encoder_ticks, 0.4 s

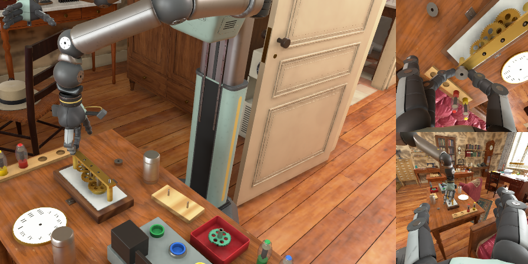R joints 5 59 13 91 -65 46 122, 536 -347 358, 41 91 -7, 91 -40 8, 126, tips 0 -75 145, 23 74 147, 0 74 147, -23 74 147. L joints 96 6 -127 65 -58 21 17, 629 85 115, -1 0 -100, 71 70 -1, 20, tips 0 19 144, 23 -87 141, 0 -19 146, -23 -87 141. Torso joints 816. Base. Camera 1090 978 791, -64 -57 -52, -71 70 10
2102,2723,2190,3088,1306,2575,3432,126,0,-75,145,23,74,147,0,74,147,-23,74,147,3142,2119,602,2782,1384,2283,2237,20,0,19,144,23,-87,141,0,-19,146,-23,-87,141,816,0,0,2048

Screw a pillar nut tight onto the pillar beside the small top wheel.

2100,2723,2191,3088,1306,2576,3431,126,0,-75,145,23,74,147,0,74,147,-23,74,147,3144,2116,596,2782,1389,2289,1710,6,0,-8,130,23,-87,141,0,20,122,-23,-87,141,817,0,0,2048
